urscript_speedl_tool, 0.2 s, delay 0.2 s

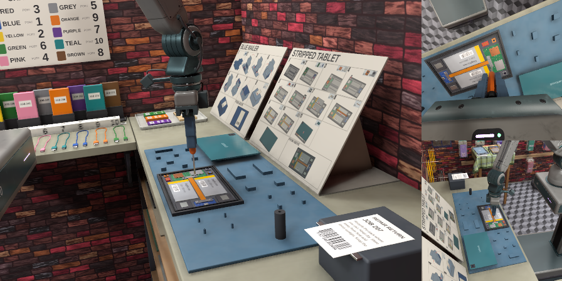R -63 262 914, 0 100 0, 2 0 100, 15. Base. Camera 359, -2 28 96, 100 8 0

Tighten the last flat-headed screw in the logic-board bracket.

speedl(in_tool([0.000, -0.001, 0.009, 0.00, 0.00, 1.51]), a=5)
rq_move(255)
set_base([0.000, 0.000, 0.00])
